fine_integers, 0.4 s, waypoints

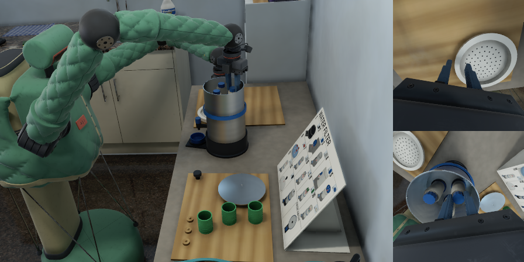R 793 -12 282, 0 1 -100, 84 -54 0, 26. L 729 315 70, 0 0 -100, -42 -91 0, 32. Base. Camera 832 -1430 984, -12 84 -53, 99 9 -8
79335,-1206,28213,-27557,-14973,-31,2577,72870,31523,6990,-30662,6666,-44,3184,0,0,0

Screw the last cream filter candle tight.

79291,-1290,28127,-27492,-15242,12,3577,72825,31542,7012,-30661,6666,-49,3184,-8,3,4
